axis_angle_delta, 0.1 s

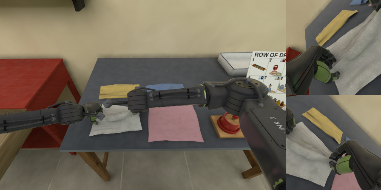R 477 40 70, 0 1 -100, 100 8 0, 1, tips 15 41 123, 21 55 126, 4 59 125, -12 50 122, -27 53 109. L 475 226 16, 3 -1 -100, -99 12 -3, 30, tips 14 -24 124, 21 -69 125, 4 -69 125, -12 -70 122, -28 -72 109. Base. Head 0 46. Camera 103 2 575, 69 0 -72, 0 -100 0

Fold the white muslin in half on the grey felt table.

right position: 0.0 0.0 0.0; gripper: 0.0; thumb: 0.2 1.5 -0.6; index: -0.1 -1.3 -0.5; middle: 0.0 -0.5 -0.2; ring: 0.0 0.1 0.0; little: 0.0 0.0 0.0
left position: 0.2 0.1 0.2; rotation: -0.12 0.99 -0.01 0.6; gripper: 6.2; thumb: 0.2 1.9 0.0; index: 0.0 -1.5 0.0; middle: 0.0 -1.5 0.0; ring: 0.0 -1.4 0.0; little: 0.1 -1.3 0.1
base: 0.0 0.0 0.0
